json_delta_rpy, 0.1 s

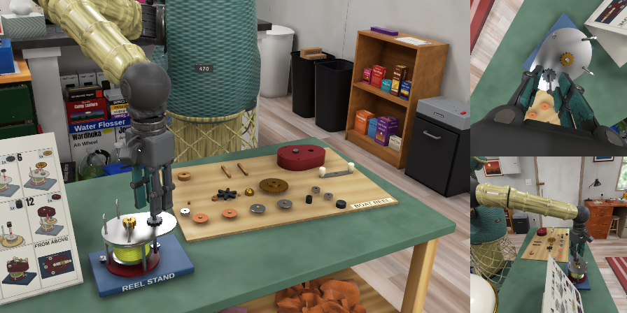R 930 -79 152, 0 0 -100, -66 -75 0, 32. Camera 1755 49 631, -91 3 -42, 3 100 2

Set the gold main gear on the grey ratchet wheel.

{"arm": {"position": {"x": -2.8, "y": 2.5, "z": 21.8}, "grip": 0.31}}
